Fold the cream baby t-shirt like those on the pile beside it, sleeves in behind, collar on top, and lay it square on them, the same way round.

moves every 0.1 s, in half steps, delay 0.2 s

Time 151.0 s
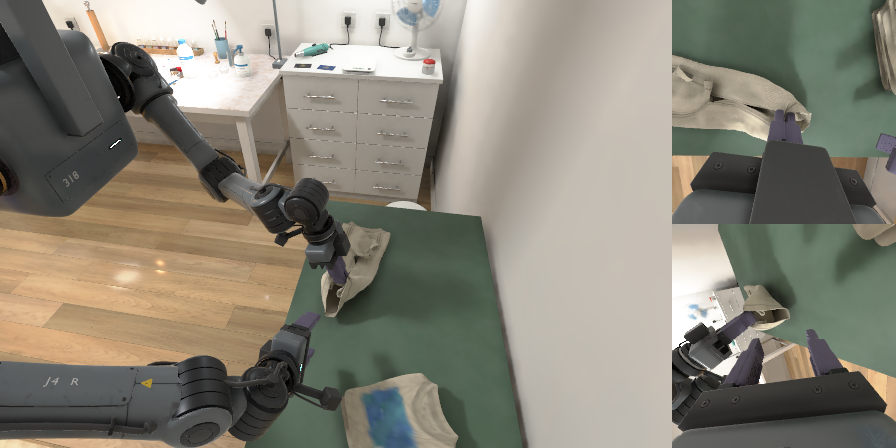C543 R486655335526557578482582446061e396576277 L501658368529595492469501405003e425634431

L495516485506500506500
L494516486504500504500
L495514487504500504500
L497512489506500503500
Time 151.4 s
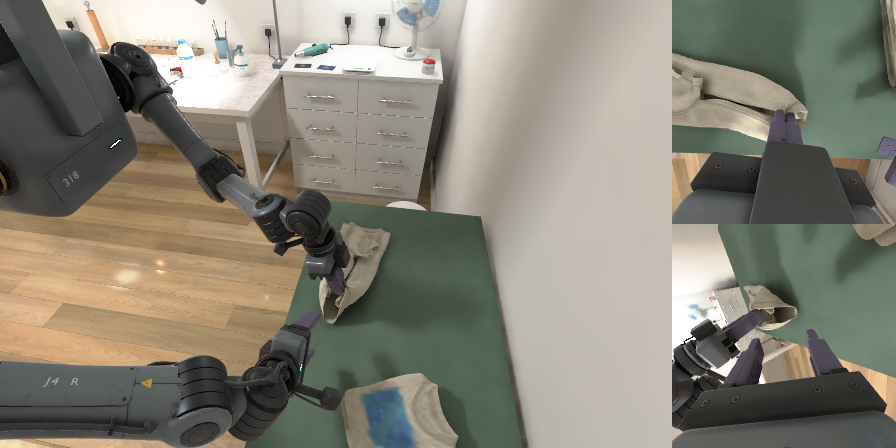C543 R486655335526557578482582446061e396576277 L500662365525597496469504405003e425631428

L498506493
hold
hold
hold
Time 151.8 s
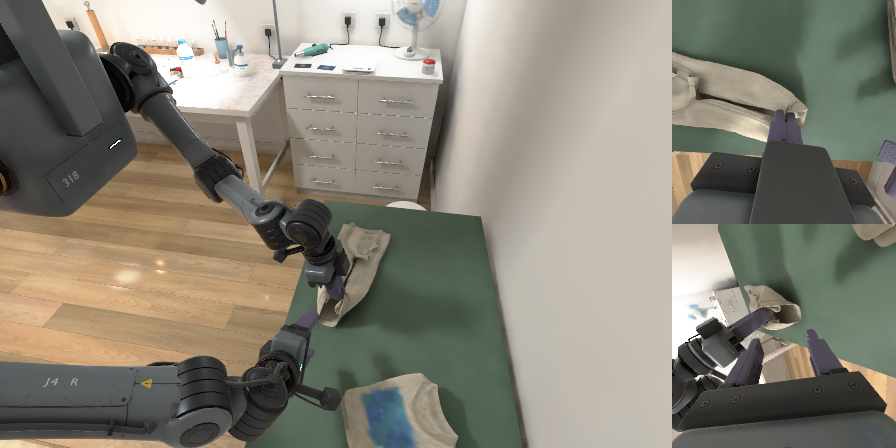C543 R486655335526557578482582446061e396576277 L500663363524597498469506405003e425629426

hold
hold
Le499506507
hold
Le500508508
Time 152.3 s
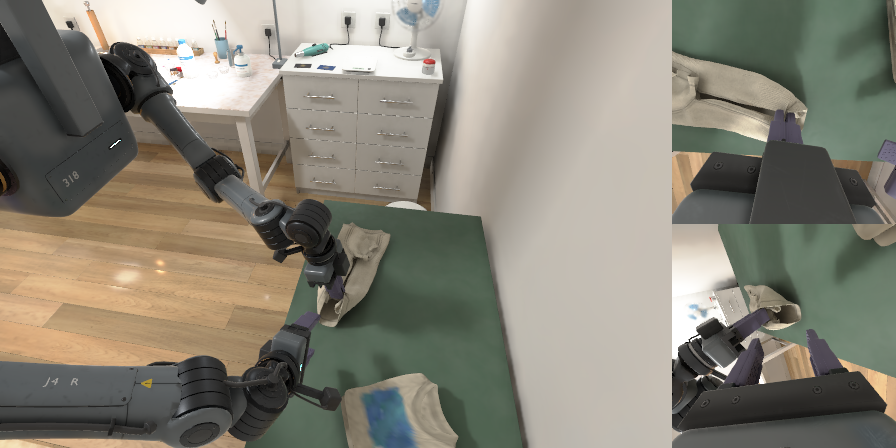C543 R486655335526557578482582446061e396576277 L499664363524597498469506405003e425630426

L501500499
hold
L501498499499500501500
L499502499e502502504
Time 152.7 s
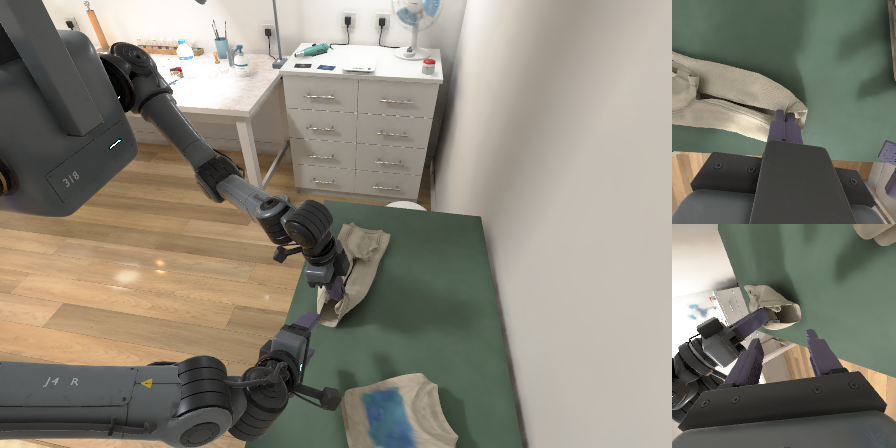C543 R486655335526557578482582446061e396576277 L500664363524597498469506405003e425631427

L497506497501500501500e502502504
L500512497
L500512494
L498514493
